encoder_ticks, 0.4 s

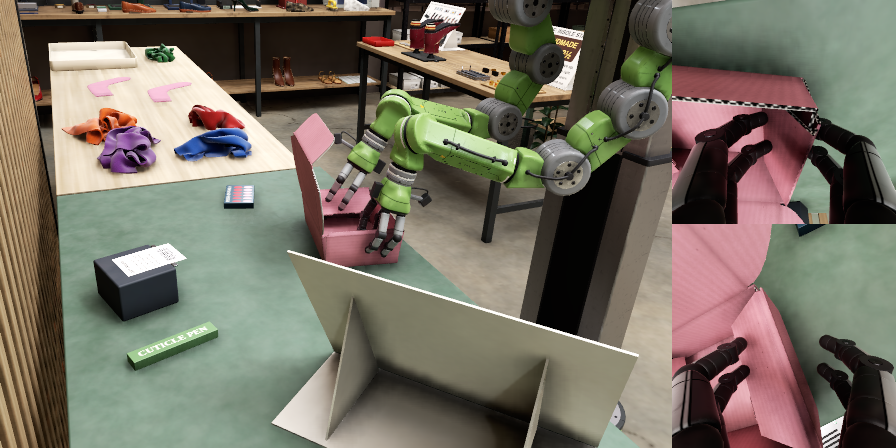R joints 5 -29 50 85 151 88 -82, 525 -246 58, 51 -9 -85, -55 -80 -25, 80, tips 18 -49 147, 18 48 147, -18 48 147, -18 -50 146. L joints -27 11 19 77 140 110 70, 556 -27 43, 30 -6 -95, 19 98 0, 35, tips 18 26 146, 18 -26 146, -18 -21 146, -18 23 146. Torso joints 730. Base. Camera 1178 937 637, -43 -79 -43, -88 46 4
2101,1718,2618,3010,3770,3053,1112,80,18,-49,147,18,48,147,-18,48,147,-18,-50,146,1735,2174,2267,2928,3637,3298,2849,35,18,26,146,18,-26,146,-18,-21,146,-18,23,146,730,0,0,2048

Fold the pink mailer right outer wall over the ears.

2099,1711,2631,3005,3760,3056,1000,81,18,-49,147,18,48,147,-18,48,147,-18,-47,147,1743,2187,2263,2914,3647,3290,2830,17,19,19,145,18,-13,144,-18,-11,143,-18,13,144,731,0,0,2048
